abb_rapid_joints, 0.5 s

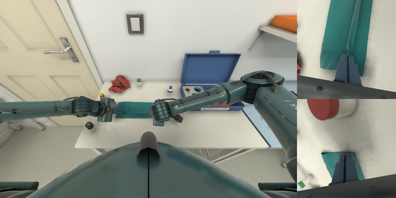R joints 81 23 -108 119 41 -84 20, 415 -49 26, 52 -2 -86, -85 8 -52, 2. L joints 82 62 -113 123 44 -34 161, 432 161 26, 45 -43 -78, -84 7 -53, 2. Torso joints 344. Base. Head 0 48. Camera 108 0 490, 67 0 -74, 0 -100 0
T_ROB_R: MoveAbsJ [80.7,23.0,-108.3,119.0,40.9,-83.7,20.3], vmax, fine, tool0;
T_ROB_R: g_MoveTo 1.7;
T_ROB_L: MoveAbsJ [81.9,62.0,-112.5,123.2,44.0,-34.1,161.4], vmax, fine, tool0;
T_ROB_L: g_MoveTo 1.7;
Set_torso [343.7];
Set_base [0.0,0.0,0.0];
Set_head [0.0,48.0];

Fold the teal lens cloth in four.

T_ROB_R: MoveAbsJ [80.8,22.9,-108.7,120.3,40.3,-84.8,20.9], vmax, fine, tool0;
T_ROB_R: g_MoveTo 0.0;
T_ROB_L: MoveAbsJ [78.2,63.3,-108.6,125.5,40.9,-37.7,162.7], vmax, fine, tool0;
T_ROB_L: g_MoveTo 0.8;
Set_base [-0.1,0.0,0.0];
Set_head [-0.1,47.9];
